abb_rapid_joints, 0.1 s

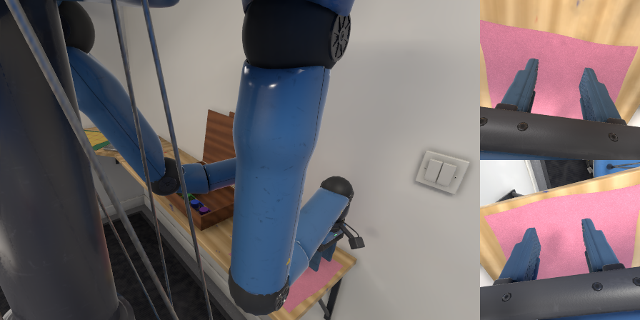R joints 13 -9 112 0 -103 -78, 370 -284 90, 0 0 -100, -91 42 0, 51. L joints -39 21 76 0 -96 -76, 457 -86 91, 0 0 -100, 91 -42 0, 51. Torso joints 795. Base. Camera -232 -308 627, 82 40 -40, 45 -89 5
T_ROB_R: MoveAbsJ [13.4,-8.8,111.8,0.1,-103.2,-78.5], vmax, fine, tool0;
T_ROB_R: g_MoveTo 51.2;
T_ROB_L: MoveAbsJ [-38.8,20.7,75.7,-0.1,-96.4,-76.2], vmax, fine, tool0;
T_ROB_L: g_MoveTo 50.9;
Set_torso [794.9];
Set_base [0.0,0.0,0.0];

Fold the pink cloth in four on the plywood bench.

T_ROB_R: MoveAbsJ [13.3,-8.7,113.1,0.0,-104.4,-78.4], vmax, fine, tool0;
T_ROB_L: MoveAbsJ [-38.7,20.7,77.0,-0.1,-97.7,-76.2], vmax, fine, tool0;
Set_torso [770.4];
